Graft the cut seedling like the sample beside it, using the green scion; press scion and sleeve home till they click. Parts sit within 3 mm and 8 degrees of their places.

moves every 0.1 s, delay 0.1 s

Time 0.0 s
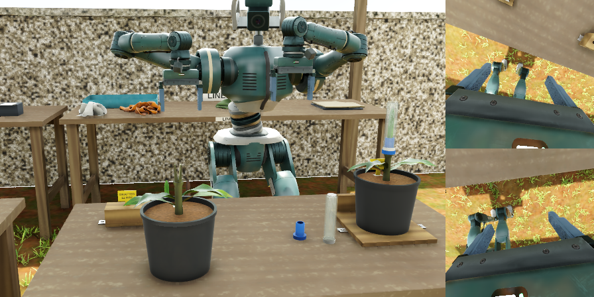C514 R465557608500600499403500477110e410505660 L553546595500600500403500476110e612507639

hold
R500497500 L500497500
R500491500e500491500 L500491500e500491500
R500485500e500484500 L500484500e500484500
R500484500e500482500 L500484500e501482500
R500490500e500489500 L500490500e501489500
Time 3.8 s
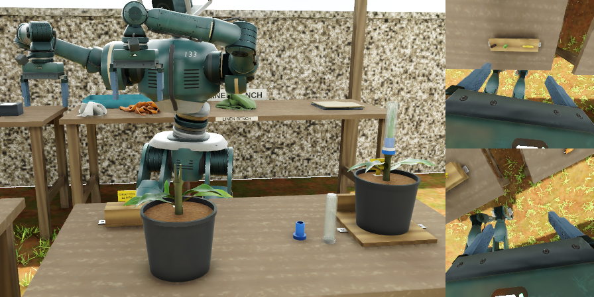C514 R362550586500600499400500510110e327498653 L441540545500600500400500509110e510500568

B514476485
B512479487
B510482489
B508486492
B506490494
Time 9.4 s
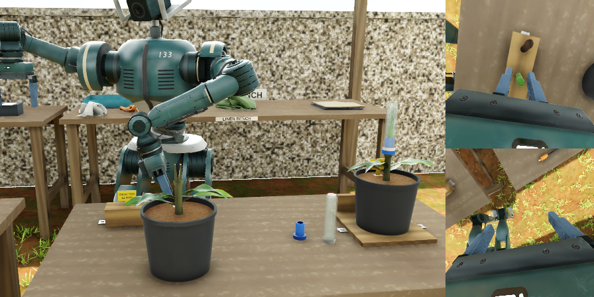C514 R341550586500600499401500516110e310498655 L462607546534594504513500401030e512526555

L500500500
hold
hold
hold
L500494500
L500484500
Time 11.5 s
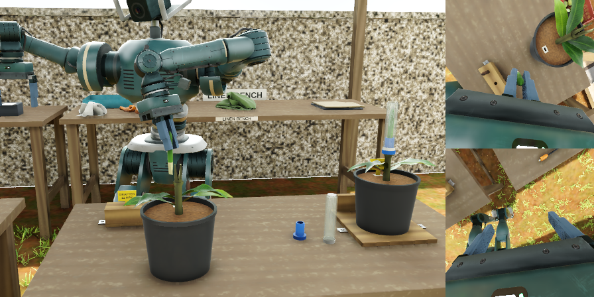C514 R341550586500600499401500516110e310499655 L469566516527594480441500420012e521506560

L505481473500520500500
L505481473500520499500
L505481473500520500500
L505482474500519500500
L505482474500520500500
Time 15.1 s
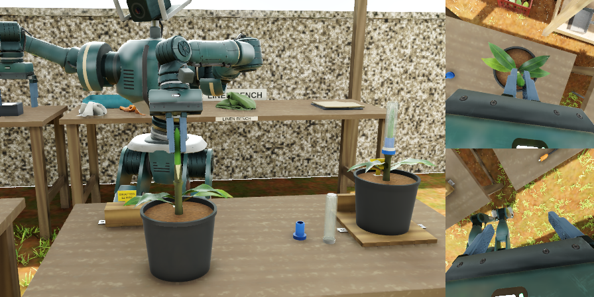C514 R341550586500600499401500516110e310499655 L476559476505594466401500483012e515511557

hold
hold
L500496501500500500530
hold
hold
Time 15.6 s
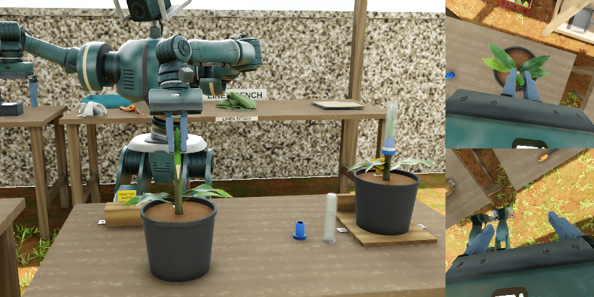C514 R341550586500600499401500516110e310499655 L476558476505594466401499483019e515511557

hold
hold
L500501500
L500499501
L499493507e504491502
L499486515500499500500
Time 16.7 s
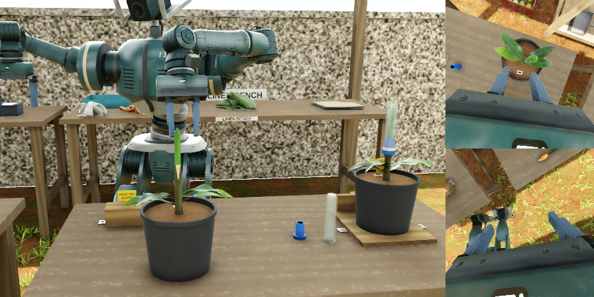C514 R341550586500600499401500516110e310498655 L480553489508593464402500479042e528505563

L539535519495492499500
L538535519496492498500
L538535520496492498500
L539534520495492498500
L539534520495492498500
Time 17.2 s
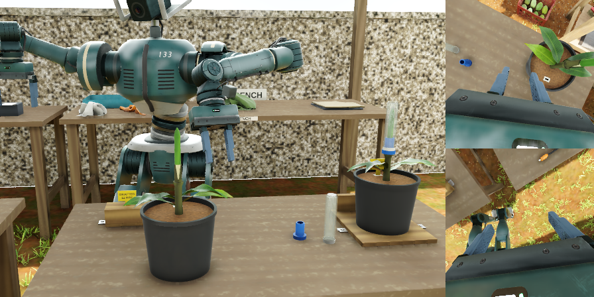C514 R341550586500600499401500516110e310498655 L501572499516589457406500465042e547513573

L540535520495492497500
L538534519495492497500
L539535520495492497500
L539534520496492498500
L540534520496492497500
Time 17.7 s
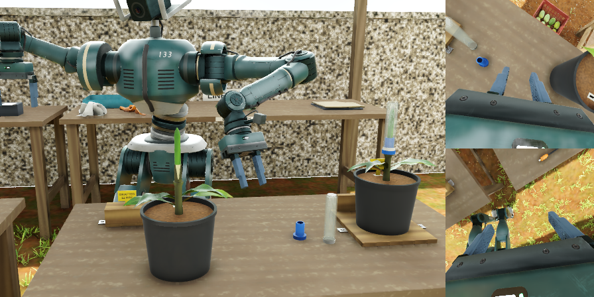C514 R341550586500600499401500516110e310498655 L521590509527584452413500451042e559521585

L539534520495492497500
L538533519495492497500
L534530518496493497500
L526523514498495498500e504503507
L518515509498496498500
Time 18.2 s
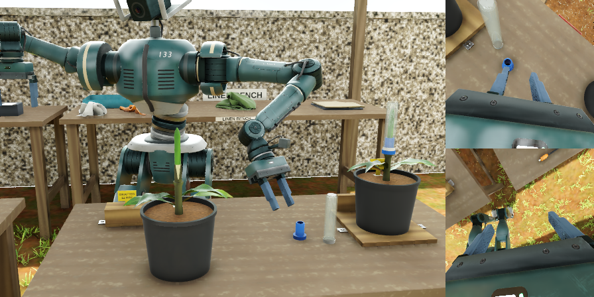C514 R341550586500600499401500516110e310498655 L541607520538578450420500439042e565527595

L509506504
hold
hold
hold
L504507495
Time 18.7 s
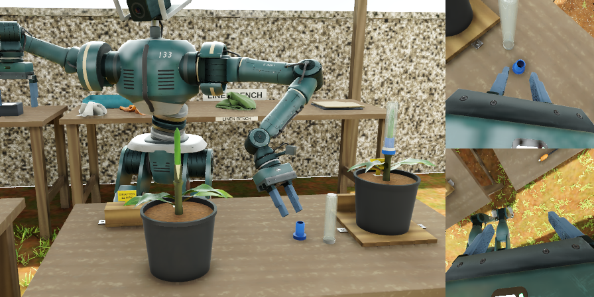C514 R341550586500600499401500516110e310499655 L546611522541576450423500437042e566528596

L508514490
L511519487
L511519486
L510517489
L506512493
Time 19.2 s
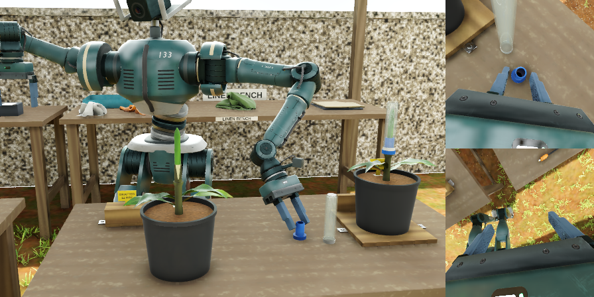C514 R341550586500600499401500516110e310499655 L551619517541576450423500437042e563530592

L503506496
hold
hold
hold
L500500500500500500475
hold
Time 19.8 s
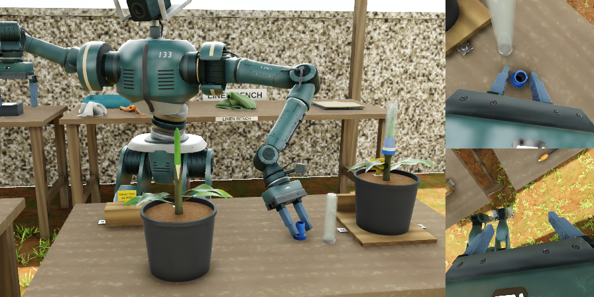C514 R341550586500600499401500516110e310499655 L552621515541576450423500437041e562531590

hold
hold
hold
hold
L500494500
L500485500
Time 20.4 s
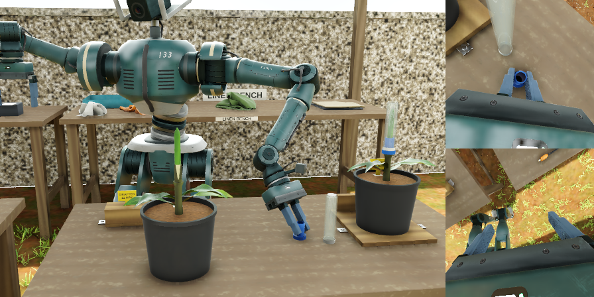C514 R341550586500600499401500516110e310499655 L552621515541576450423500437022e562531590

L497472498500501500500
L491462496500502500500
L484457492500503500500
L475457489500505500500
L468458485500506500500
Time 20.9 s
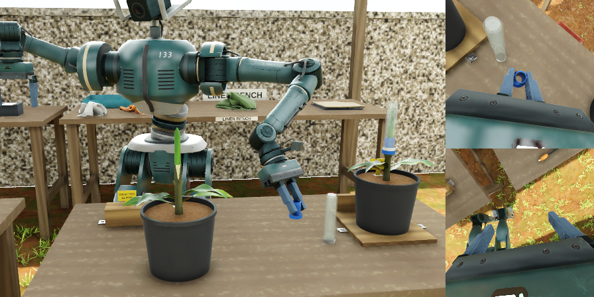C514 R341550586500600499401500516110e310499655 L547604513539576449420500440022e565527594

L464459484500507500500e492487488
L464460484500507500500e491485486
L464460484500507500500
L464461484500507500500
L464460484500507500500
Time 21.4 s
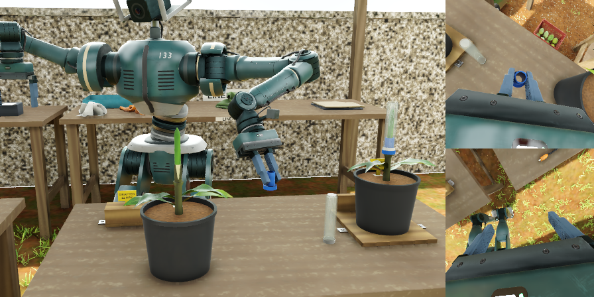C514 R341550586500600499401500516110e310499655 L528582505532577444413500450022e561520589

L464460484500507500500
L464460484500507500500
L464461484500507500500
L464461484500507500500
L464461484500507500500
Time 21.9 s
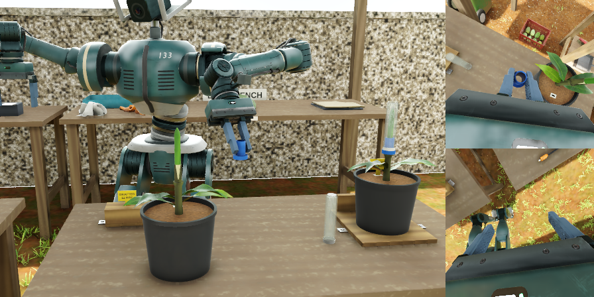C514 R341550586500600499401500516110e310499655 L509561497525577441408500462022e553513579

L464461484499507500500
L462461483499508500500e475481484
L462464483500508500500e473480485
L460468483500508500500
L459477483500508500500
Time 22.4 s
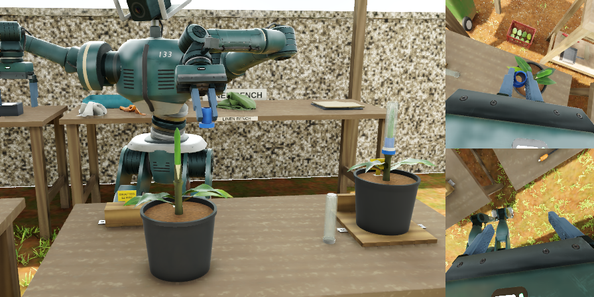C514 R341550586500600499401500516110e310498655 L489541488516577438403500475022e540503570

L464488485499507500500
L473499489499505500500
L485504493500503501500
hold
hold
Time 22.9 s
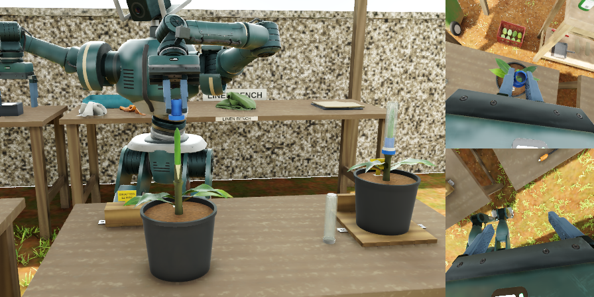C514 R341550586500600499401500516110e310498655 L475538482510577437401500484022e528500564

L500500500
hold
L500501495
L502503485500500499500
L503511482
L502523488
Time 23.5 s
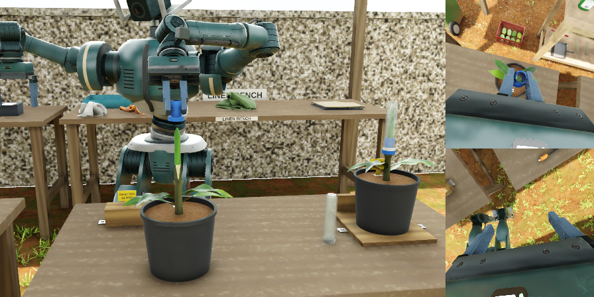C514 R341550586500600499401500516110e310498655 L475538479510577437401500484022e526501563

L501532495
L500535499
L500532500
L500526500
L500517500
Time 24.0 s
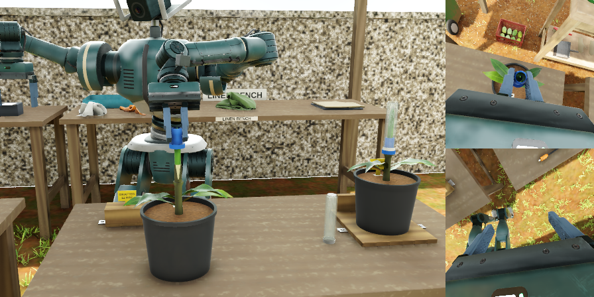C514 R341550586500600499401500516110e310498655 L476553476511577437401500484022e526508561

hold
hold
hold
L500500500
L500501500
L500504500
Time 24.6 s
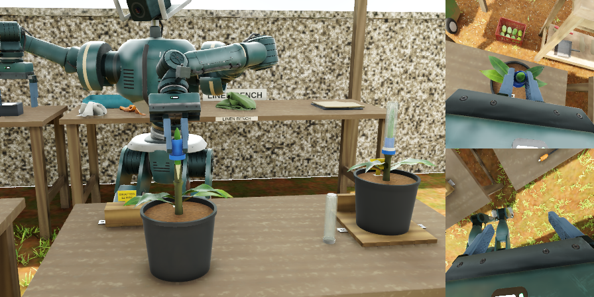C514 R341550586500600499401500516110e310498655 L476558476511577437401500484022e526510561

L500507500
L500509500
L500509500
L500508500
L500506500
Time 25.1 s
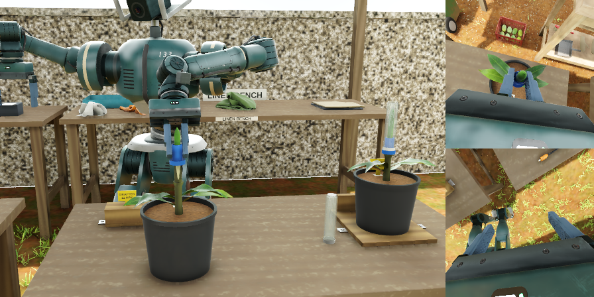C514 R341550586500600499401500516110e310498655 L476561476511577437401500484022e526511560

L500504500
hold
hold
hold
L500507500
L500514500
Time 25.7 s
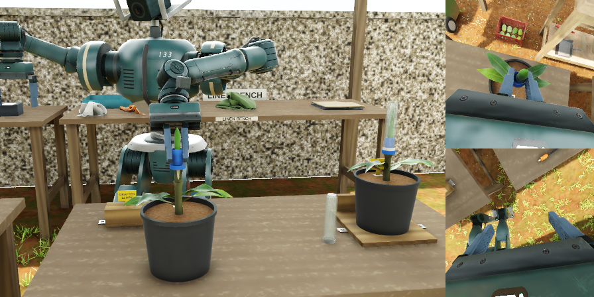C514 R341550586500600499401500516110e310498655 L476563476511577437401500484022e526512560

L500518500
L500518500
L499516500
L499514500
L499515500
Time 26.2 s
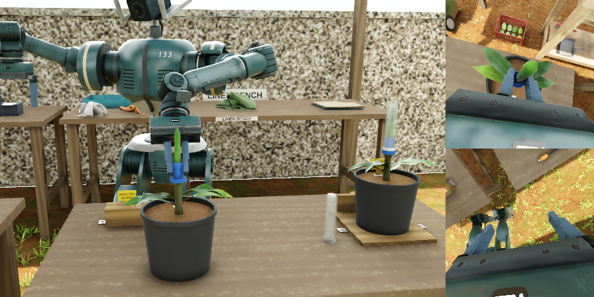C514 R341550586500600499401500516110e310498655 L476571476511576436401500484022e525515560

L499518500
L500519500
hold
hold
L499511500
L499506500
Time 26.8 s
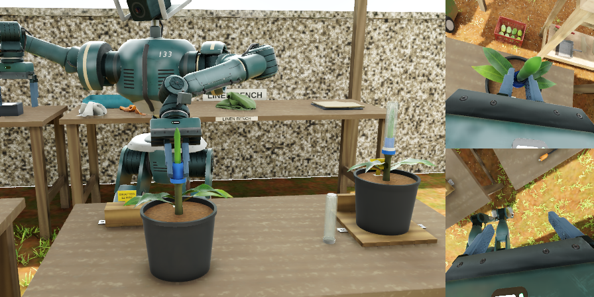C514 R341550586500600499401500516110e310498655 L476571476511575435401500484022e526516560

L499501500
L499498500
L499497500
hold
hold
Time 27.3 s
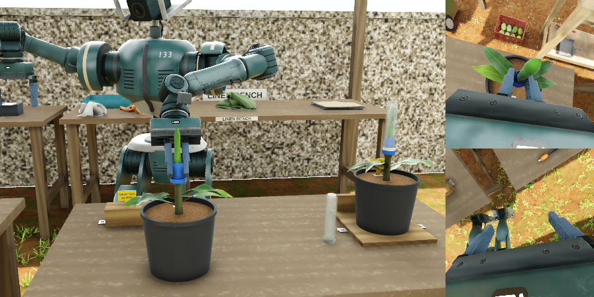C514 R341550586500600499401500516110e310498655 L476571476510576436401500484022e526516560

L499497500500501499526
hold
hold
L500499500501500500500
hold
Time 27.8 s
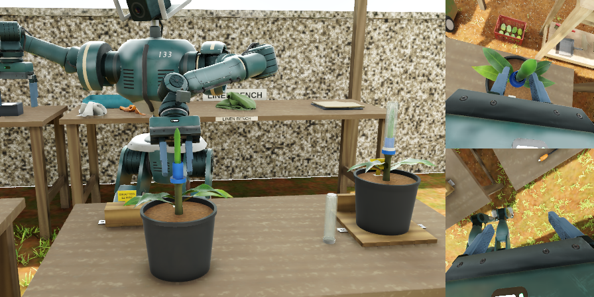C514 R341550586500600499401500516110e310498655 L476570476510576436401500485045e526515560

L500500500
L499498506
L498494515e505491503
L502491526500498500500
L510491535501496500500
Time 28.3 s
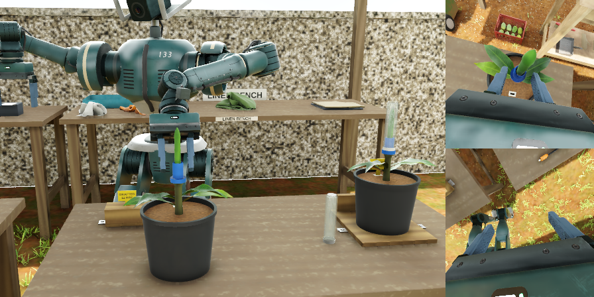C514 R341550586500600499401500516110e310498655 L475569480510576436401500484048e527514560

L524497534503493500500
L541506525504489501500
L554514519504486501500
L557516516504486502500
L556516515505486502500
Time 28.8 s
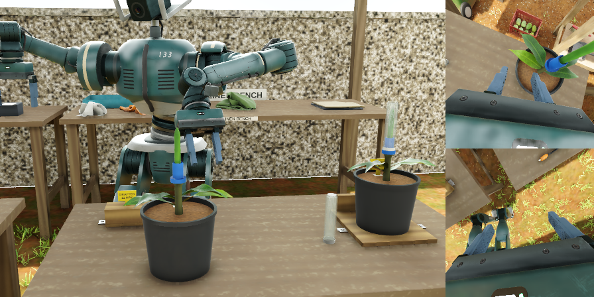C514 R341550586500600499401500516110e310498655 L494571494520580443406500467048e541512568

L556516515505486502500
L555516515504486501500
L556516516504486501500
L555516516504486502500
L556516516504486503500e520504525
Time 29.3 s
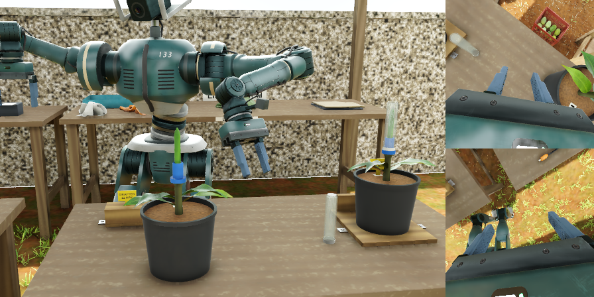C514 R341550586500600499401500516110e310498655 L523579502530584456417500445048e555517580

L555515515503486503500
L554514515503486502500
L554515515503486502500
L551515515503487503500
L543512513502489503500
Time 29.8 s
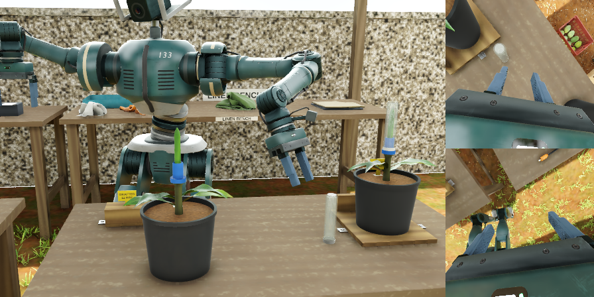C514 R341550586500600499401500516110e310499655 L552587510535588469434500425048e564521593

L531508509502492502500
L518505505501495501500
L508502502
hold
hold
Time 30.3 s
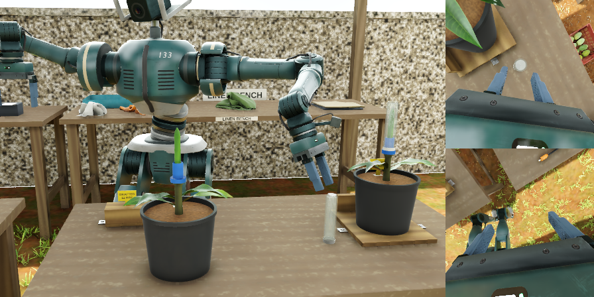C514 R341550586500600499401500516110e310499655 L564590514535590474442500419048e566523598

hold
L503509497
L506518495
L509525494
L510526493
L508522494
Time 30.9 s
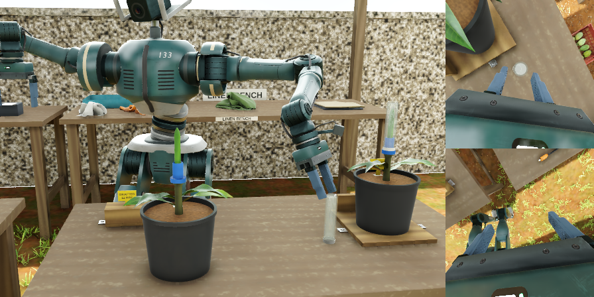C514 R341550586500600499401500516110e310499655 L566597512535590474442500419048e565524595

L506515496
L503507498
hold
hold
L500500500500500500478
L500500500
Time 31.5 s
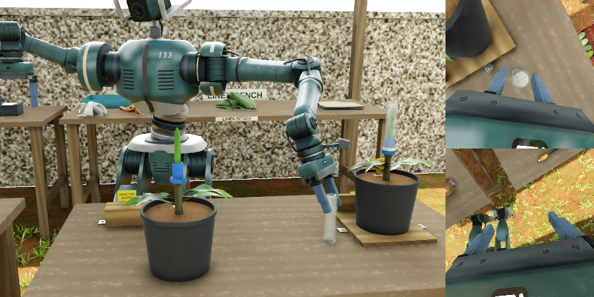C514 R341550586500600499401500516110e310499655 L569603510535590474442500419048e564525592

hold
hold
hold
hold
L500498500
L499489500
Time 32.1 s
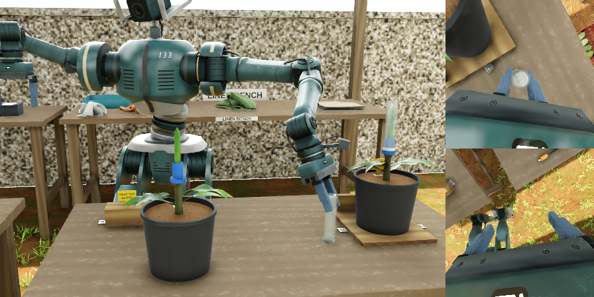C514 R341550586500600499401500516110e310499655 L569603510535590474442500419029e564525592

L498478499e502493505
L493467497500501500500e501489504
L486460496500502500500
L475458493500503499500
L465459490500503500500
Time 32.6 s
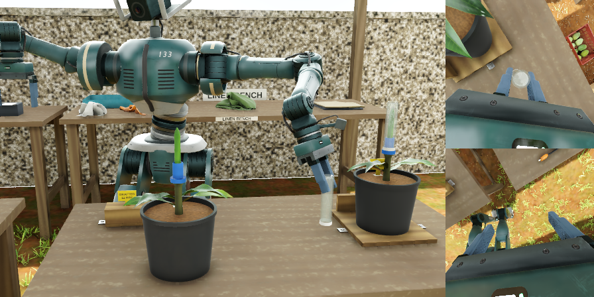C514 R341550586500600499401500516110e310498655 L565588509535590473440500420029e565522594

L460463488500504500500
L459464488500504500500
L459464488500504500500
L458464488501504500500
L458463488501504500500e481481480
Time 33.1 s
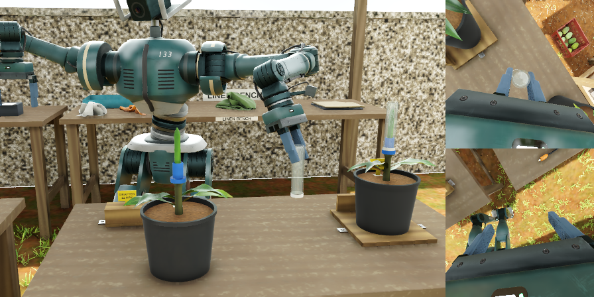C514 R341550586500600499401500516110e310498655 L544568503533590471434500425029e560516587

L459464488500504500500
L459463488500505500500
L459464488500505500500
L458464488500504500500
L458464488500504500500
